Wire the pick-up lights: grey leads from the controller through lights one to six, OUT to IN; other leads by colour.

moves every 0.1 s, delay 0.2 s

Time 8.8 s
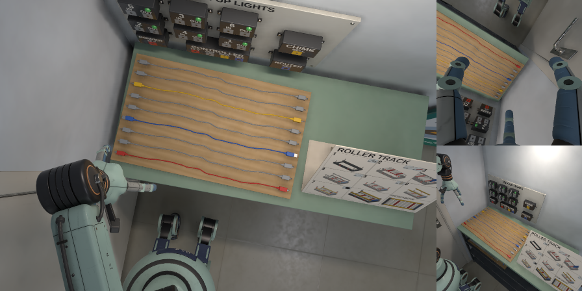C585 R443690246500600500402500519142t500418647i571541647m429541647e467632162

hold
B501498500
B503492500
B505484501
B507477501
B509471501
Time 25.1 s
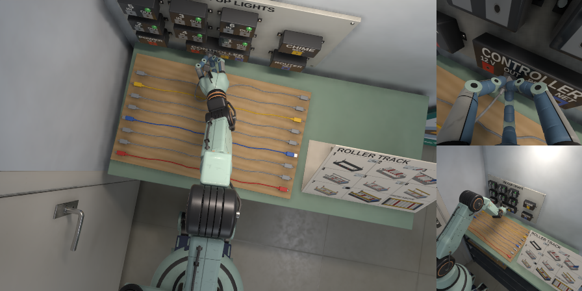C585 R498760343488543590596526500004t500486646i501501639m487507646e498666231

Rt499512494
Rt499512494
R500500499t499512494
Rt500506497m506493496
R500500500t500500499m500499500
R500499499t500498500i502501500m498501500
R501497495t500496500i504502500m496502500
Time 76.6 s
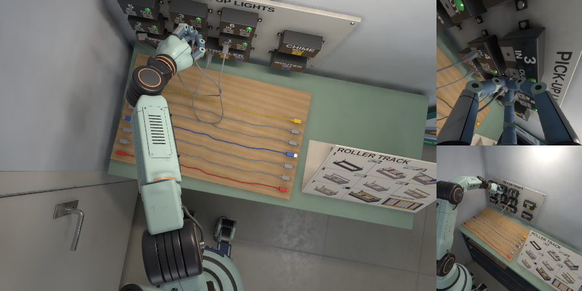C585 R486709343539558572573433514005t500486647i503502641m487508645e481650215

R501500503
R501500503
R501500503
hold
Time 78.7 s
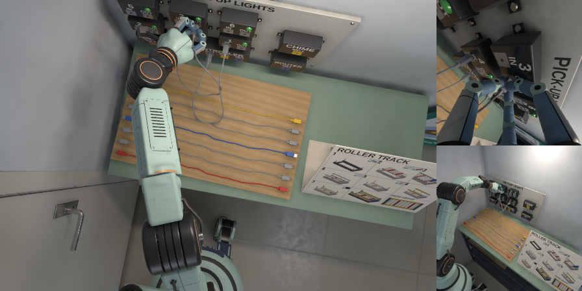C585 R487709347539557572573433513004t500486646i501500639m486507645e480654219

R501501501t498517491
R499500499t498517491i498500500
R499500499t498517490m519484486
R500500499t498516492i501501501m516485489
R500500499t499514493i503503502m513487491
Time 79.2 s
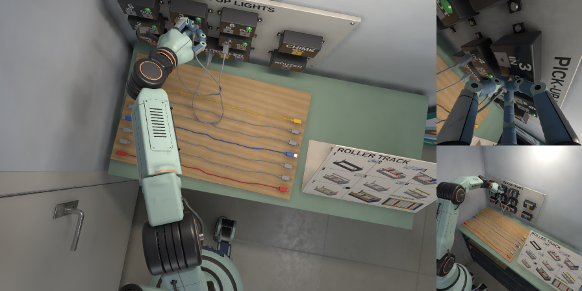C585 R487709346539557572573433513004t500486646i501501640m487507645e480653218

Rt499514493m513486490
Rt499510495i502501501m511490493
Rt500503498i499499499m504496498
Rt500499500i499499499m499500500
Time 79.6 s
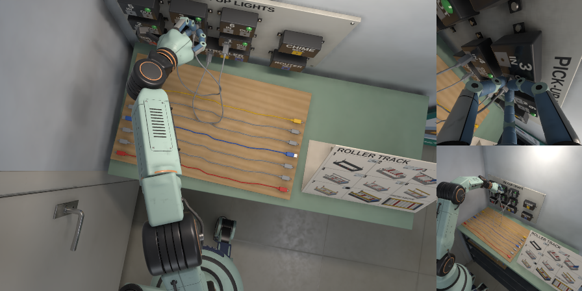C585 R487709346539557572573433513006t500486646i504503641m487508645e480653218

R498498497t500497500i501500499m497501500
R497496493t500496500i503501500m496502500
R495493487
R493491481
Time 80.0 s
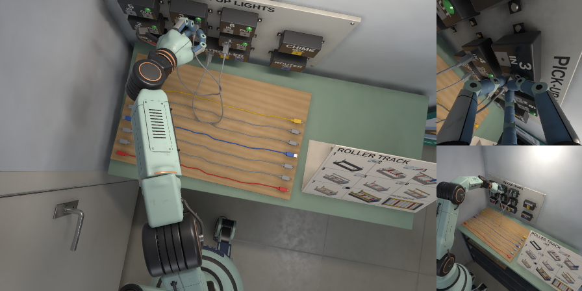C585 R487709346539557572573433513008t500484646i503502640m485509646e480653217

R491491475t500498500i507504503m500499500
R489492470500499500500i509505504m500499500
R490495467502495500500i510506504m499500500
R490498465505490500500t500499500i507504503
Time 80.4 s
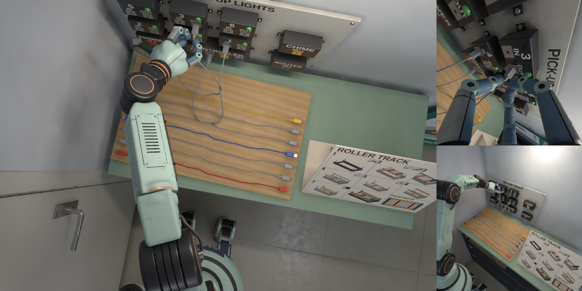C585 R483705336539557573573433513016t500481646i508505642m483510646e480647211

R489500461506486501500i505503502
R489502459507485501500i503502502m500500501
R488505461507484502500
R488507466505484503500
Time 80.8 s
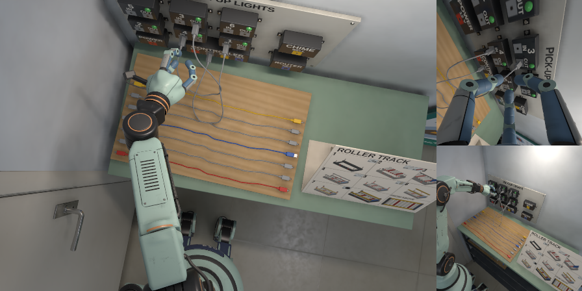C585 R479704323528552581571432518024t500479646i516509645m482510646e484639194

R489509474504485503500
R490510480504486502500
R491512485503487503500
R491513490503487503500
